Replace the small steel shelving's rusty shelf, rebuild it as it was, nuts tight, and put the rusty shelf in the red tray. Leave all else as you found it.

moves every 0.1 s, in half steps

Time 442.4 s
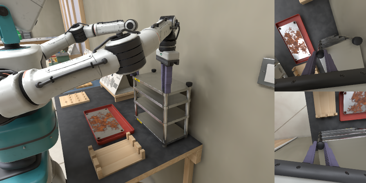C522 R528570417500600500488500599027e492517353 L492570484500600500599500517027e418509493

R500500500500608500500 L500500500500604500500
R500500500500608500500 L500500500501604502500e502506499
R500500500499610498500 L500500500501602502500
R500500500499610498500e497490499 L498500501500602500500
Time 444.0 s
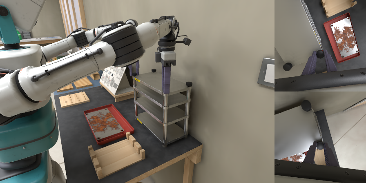C522 R527570417500600500493500400027e491512352 L492570483500600500401500486027e419516494

R502498499500610500500 L501498502502602499500
R500498500500610500500 L501498502500602500500
R502498499500608500500e497490503 L501498502500604500500
R502498499500608500500 L500498500502604499500
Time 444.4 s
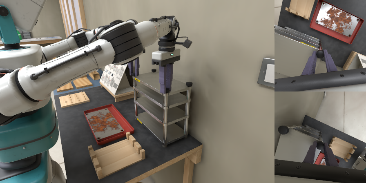C522 R527570417500600500421500438027e490511353 L492570483500600500421500561027e419517494

R500498500500610500500 L500498500499602498500e497498503
R500498500500610500500 L500498500500602500500
R500498500500608500500e495488504 L500498500500604500500
R500498500500584500500 L500498500500580500500
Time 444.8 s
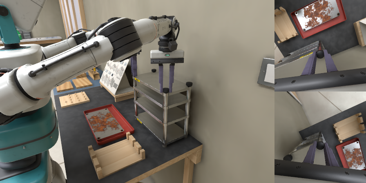C522 R527570417500600500401500515027e489509353 L492570484500600500485500599027e419518495

R500498500500540500500 L500498500500538500500
hold
hold
R500498500500500500512 L500498500500500500512
hold
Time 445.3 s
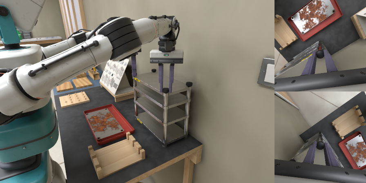C522 R528570417500600500403500525027e489508353 L492570484500600500495500600027e419518495

hold
hold
hold
hold
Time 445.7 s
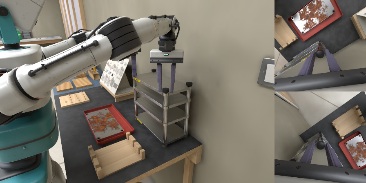C522 R528570417500600500403500525039e489508353 L492570484500600500494500600039e420518495

R500500500500492500500 L500502500500492500500
R500500500500456500500 L500500500500456500500
R500500500500418500500 L500500500500418500500e496490499
R499502498500400500500 L500500500500402500500
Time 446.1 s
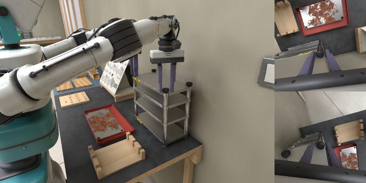C522 R528570417500600500402500482039e489509353 L492570484500600500454500589039e419517494

R500500500500398500500e501504497 L500500500500398500500
R500500500500398500500 L500502500500398500500
R498500501500398500500 L498500501500398500500
R500502500500398500500 L498500501500398500500e498494501
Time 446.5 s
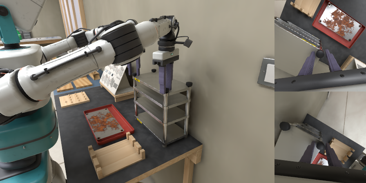C522 R527570417500600500443500418039e490511352 L492570484500600500405500530039e419517495

R502500499500398500500 L500500500500398500500
R500498500500398500500e501502502 L500500500500398500500
R500500500500398500500 L500500500500398500500
R500500500500398500500 L500498500500398500500e499492498
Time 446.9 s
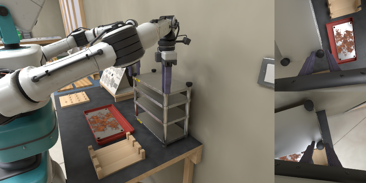C522 R527570417500600500518500402039e491512352 L492570484500600500411500454039e419516495

R500500500500398500500 L500500500500398500500
R500500500500396500500 L501500497500398500500
R500500500500396500500e499502503 L500502500500398500500e499490498
R500500500500398500500 L500500500500398500500
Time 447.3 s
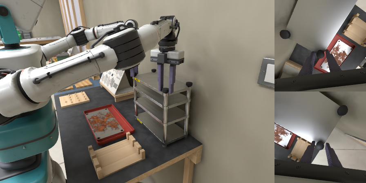C522 R528570417500600500583500444039e491514352 L492570484500600501470501405039e418514494

R500500500500406500500 L500498500500404500500
R500500500500442500500 L500500500500442500500
R500500500500480500500 L500500500500480500500
hold
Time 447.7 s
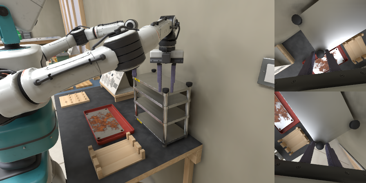C522 R527570417499600500597501477039e491515353 L492570484500600501506501400039e418513494

R500500500500500500461 L500500500500500500461
hold
hold
hold
hold
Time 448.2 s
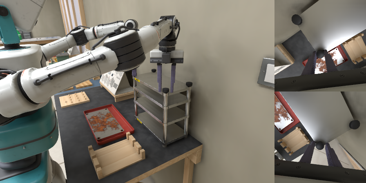C522 R527570417499600500597501477039e491515353 L492570484500600501506501400028e418513494

hold
hold
hold
R500500500500506500500 L500500500500508500500
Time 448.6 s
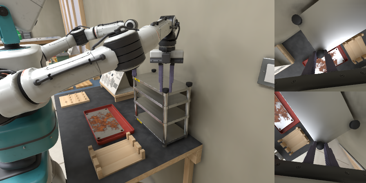C522 R527570417499600500597501477027e491515353 L492570484500600501506501400027e418513494

R500500500500540500500 L500500500500542500500
R500500500500574500500e498490501 L500500500498578501500e498500501
R500500500500588500500 L498500501498594501500
R500500500500590500500 L498500501500598500500
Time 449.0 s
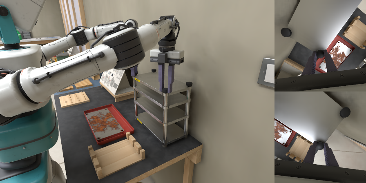C522 R527570417500600500576500435027e491514352 L492570484500600500458500409027e418514494

R500500500498590501500 L500500500500598500500
R500500500498592501500e497492503 L500500500501598502500e503504497
R500500500500592500500 L500500500501596502500
R500500500500590500500 L498500501501596502500
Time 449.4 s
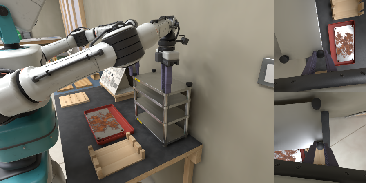C522 R527570417500600500517500401027e491513353 L492570483500600500407500463027e419515494

R500500500500590500500e496492501 L498500501501598502500e500502500
R500500500500590500500 L498500501501598502500
R500500500500590500500 L498500501501598502500
R500500500500586500500 L498500501501592502500
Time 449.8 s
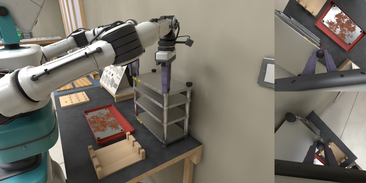C522 R528570417500600500450500413027e490511353 L492570483501600500407501536027e419517495

R503500501500558500500 L496500501501560502500e499494498
R504500501500528500500 L496500499503528501500
R501500504500516500500 L497500499503514501500
R500500506500514500500 L499500498501512502500
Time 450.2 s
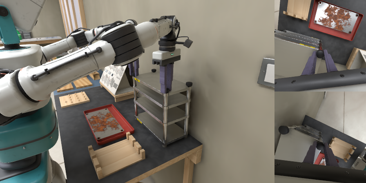C522 R528570417500600499428499430028e490511353 L492570483501600500421501562027e418516495

R497500505502514499500 L501500497501512502500
R495500504502514499500e498490494 L504500499501512502500
R496500501502514499500 L505498503501512502500
R497500499500514500500 L502498506500514500500
